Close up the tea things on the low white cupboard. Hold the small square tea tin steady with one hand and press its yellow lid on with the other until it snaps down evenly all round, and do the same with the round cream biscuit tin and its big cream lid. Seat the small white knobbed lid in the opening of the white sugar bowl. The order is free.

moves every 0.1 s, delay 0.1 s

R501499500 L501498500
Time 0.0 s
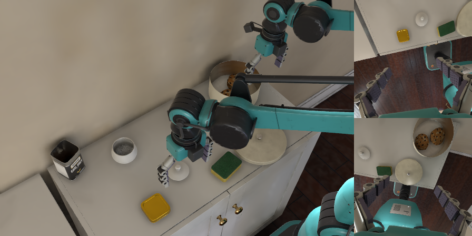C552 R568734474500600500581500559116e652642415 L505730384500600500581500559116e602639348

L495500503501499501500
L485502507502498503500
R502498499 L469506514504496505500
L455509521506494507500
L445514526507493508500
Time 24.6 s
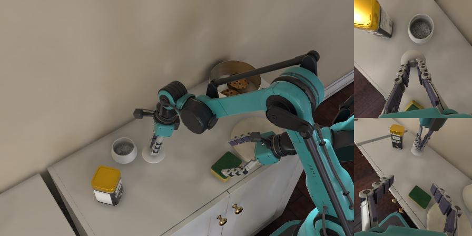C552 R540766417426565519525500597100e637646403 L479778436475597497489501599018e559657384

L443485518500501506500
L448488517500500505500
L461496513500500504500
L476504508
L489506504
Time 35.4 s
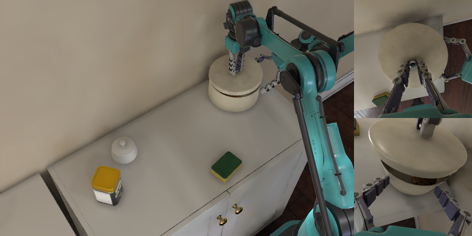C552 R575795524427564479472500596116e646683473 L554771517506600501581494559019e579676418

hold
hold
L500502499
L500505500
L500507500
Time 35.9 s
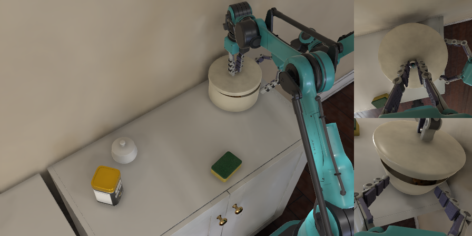C552 R575795524426564479472500596116e646683473 L554772518506600502581494559019e579677419

L500506499
L500505498
L500503498
L501501499
L502500500
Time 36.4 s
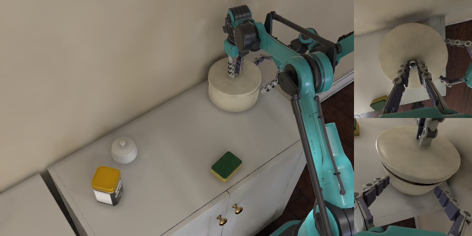C552 R575795524426564479472500596116e646683473 L554775518506600502581494559019e579678420

L504499500
L505498500
L504498500500500502500
L503498500500500503500
L503499499499500504500
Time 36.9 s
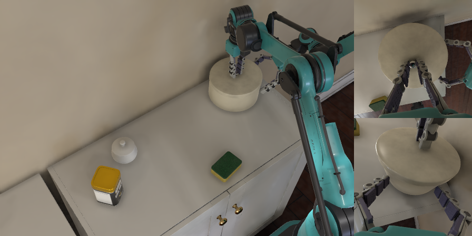C552 R575795524427564479472500596116e646683473 L555776518505600502581495559019e579679420

L503500499499500504500
L502501499
L501502499500500502500
R498498498 L499503498
L498505498
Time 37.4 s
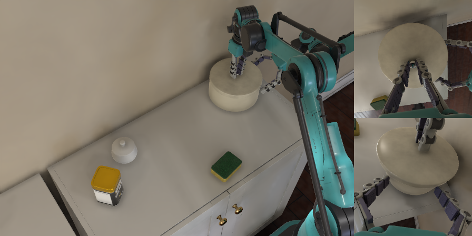C552 R575795524426564479472500596116e646683473 L556777519500600500581500559019e581679421

R497498498 L498507498
L499508499
L500507499
L501508499
L501509499
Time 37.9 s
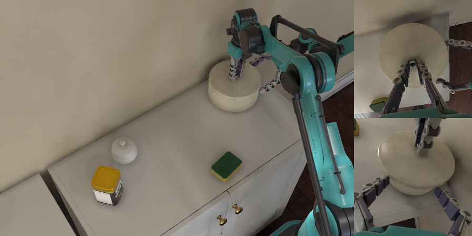C552 R575795524427564479473500596116e645683473 L555779518500600500581500559019e581680421

L501511499
L501512499
L501513499
hold
hold
R507491501 L501506499500500500525
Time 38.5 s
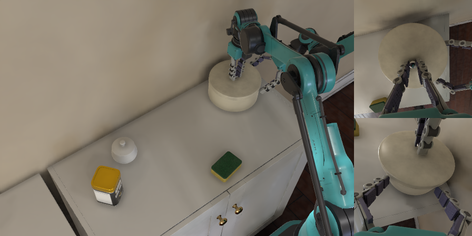C552 R575794524426564479473500596116e645683473 L555779518499600501581500559019e581680421

R515482502 L501500499
R523465501 L501499499
R525450496 L501495499
R523441491 L500486498
R518440487 L499474497500500500525
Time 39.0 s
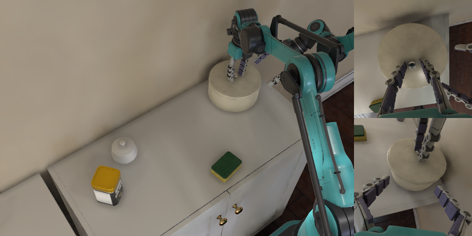C552 R582783524427564479472500596116e650676470 L556779519500600501581500559044e581680421

R513449488 L499461491
R509461491 L500454485500500500525
R505476494 L500459479
L500470478
L500483483
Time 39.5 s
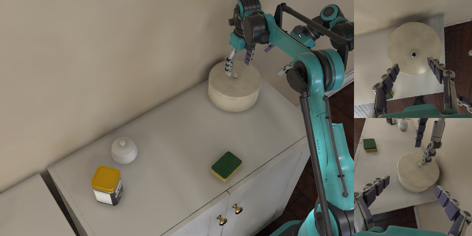C552 R587766520427565479472500596116e655662459 L556765514499600501581500559080e582672415

hold
hold
hold
hold
hold
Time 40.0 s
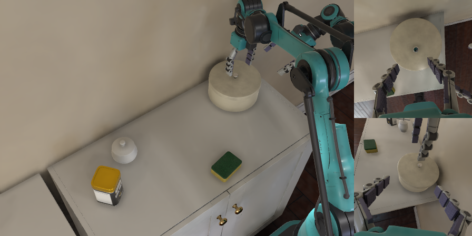C552 R587766520426564479472500596116e655662458 L556762511499600501581500559080e583668412

hold
hold
hold
hold
hold
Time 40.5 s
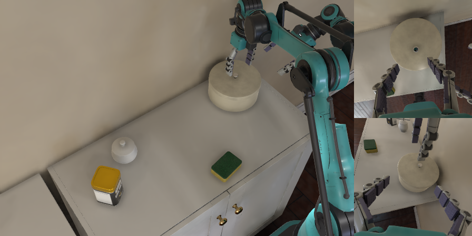C552 R587766520426564479472500596116e655662458 L556762511500600500581500559080e583668412

done
